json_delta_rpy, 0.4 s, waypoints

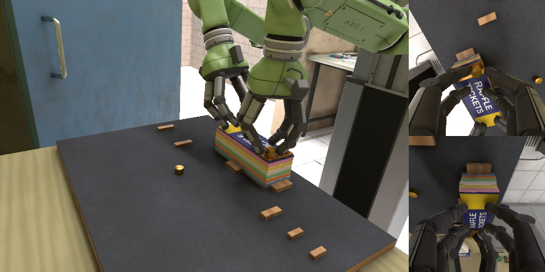R 473 10 999, -3 51 -86, -100 -6 0, 24, tips 19 -20 147, 18 20 147, -18 20 147, -18 -20 147. L 482 109 994, 0 0 -100, 92 -38 0, 19, tips 19 18 147, 18 -18 146, -18 -17 147, -18 16 146. Base. Camera 838 465 1235, -48 -76 -43, -86 51 6

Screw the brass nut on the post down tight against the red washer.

{"right": {"position": {"x": -0.5, "y": -0.2, "z": -6.0}, "rotation": {"roll": 0.1, "pitch": 0.0, "yaw": 0.0}, "grip": 0.25, "thumb": {"thumb_x": -0.1, "thumb_y": -0.4, "thumb_z": 0.1}, "index": {"index_x": 0.0, "index_y": 5.8, "index_z": 1.6}, "middle": {"middle_x": 0.0, "middle_y": 0.2, "middle_z": 0.5}, "ring": {"ring_x": 0.0, "ring_y": -0.2, "ring_z": 0.5}}, "left": {"position": {"x": 8.9, "y": -1.0, "z": -0.6}, "rotation": {"roll": 0.0, "pitch": 0.1, "yaw": 25.8}, "thumb": {"thumb_x": 0.1, "thumb_y": 0.7, "thumb_z": 0.4}, "index": {"index_x": 0.0, "index_y": -0.1, "index_z": -0.2}, "middle": {"middle_x": 0.0, "middle_y": 0.1, "middle_z": 0.1}, "ring": {"ring_x": 0.0, "ring_y": 0.9, "ring_z": 0.0}}, "base": {"forward": 0.1, "left": 0.0, "turn_left": 0.0}}
